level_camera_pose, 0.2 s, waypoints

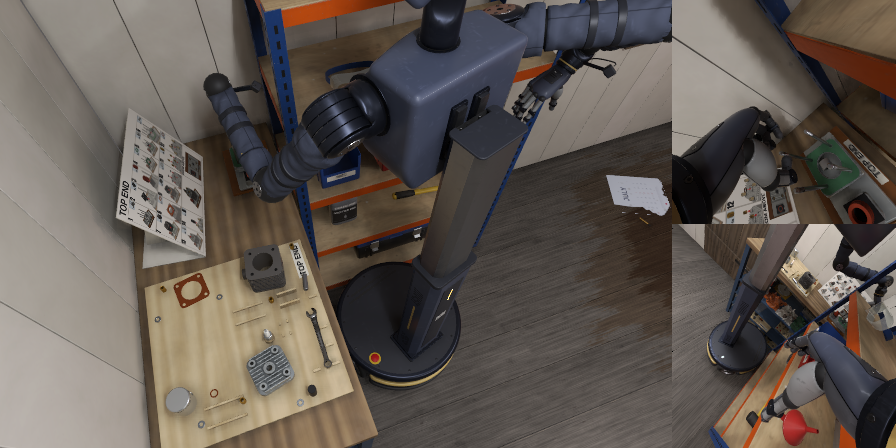R 565 893 969, 0 100 0, -87 0 -49, 96, tips 15 -12 123, 21 106 124, 4 106 125, -13 107 122, -28 104 102. L -363 925 1034, -7 100 0, 21 1 -98, 17, tips 17 -24 107, 17 -69 108, 6 -44 74, -10 -40 66, -22 -39 60. Base. Camera 1135, -3 83 55, 100 4 0
R641723492500600500413500451096t500500500i500500500m500500500r500500500l500500500 L409731508493600500521501402017t500500500i500500500m500500500r500500500l500500500 B500500500

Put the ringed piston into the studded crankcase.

L410732495498600500534500406017l501500499
